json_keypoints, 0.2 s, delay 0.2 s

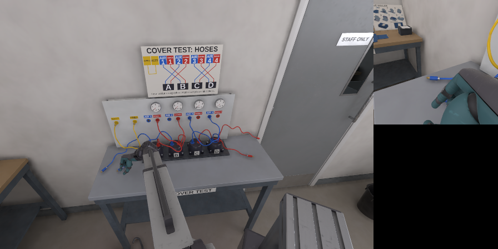R 596 -316 927, 17 55 -82, 96 -27 1, 8, tips 15 28 122, 15 66 123, 6 36 87, -9 32 79, -18 32 70. Base. Head -64 35. Camera -9 91 1696, 35 -74 -58, -90 -43 0
{"arm": {"points": [576.3, -381.8, 1025.4, 582.8, -311.8, 927.1, 609.7, -319.5, 927.4], "thumb": [14.5, 28.3, 121.7], "index": [15.2, 66.0, 122.7], "middle": [5.9, 36.5, 86.8], "ring": [-9.1, 31.6, 79.1], "little": [-18.1, 32.4, 70.4]}, "base": [0.0, 0.0, 0.000], "head": [-1.123, 0.615]}

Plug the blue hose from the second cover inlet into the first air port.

{"arm": {"points": [626.8, -445.7, 1006.6, 632.5, -376.3, 907.9, 659.1, -383.2, 908.4], "thumb": [14.7, 28.3, 121.7], "index": [15.2, 66.3, 122.1], "middle": [6.1, 35.8, 86.6], "ring": [-9.3, 32.0, 79.0], "little": [-17.6, 32.8, 70.5]}, "base": [0.0, 0.1, 0.000]}
